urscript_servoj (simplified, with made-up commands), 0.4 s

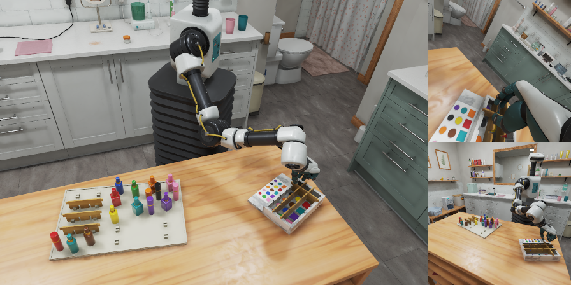R joints 37 31 78 63 -96 -53, 542 -345 91, -1 6 -100, 54 84 4, 18, tips 14 32 124, 24 64 125, 6 66 125, -10 41 60, -22 40 54. Torso joints 386. Base. Camera 488 -1219 923, -23 73 -64, 93 35 6
servoj([0.6543, 0.5337, 1.3624, 1.0962, -1.6840, -0.9186])
rq_move(206)
set_thumb([0.014, 0.032, 0.124])
set_index([0.024, 0.064, 0.125])
set_middle([0.006, 0.066, 0.125])
set_ring([-0.010, 0.041, 0.060])
set_little([-0.022, 0.040, 0.054])
set_torso([0.386])
set_base([0.000, 0.000, 0.0000])

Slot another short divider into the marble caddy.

servoj([0.6068, 0.6809, 1.4698, 1.1222, -1.5819, -0.6461])
rq_move(216)
set_thumb([0.015, 0.032, 0.124])
set_index([0.024, 0.062, 0.125])
set_middle([0.006, 0.062, 0.125])
set_ring([-0.010, 0.040, 0.065])
set_little([-0.022, 0.041, 0.058])
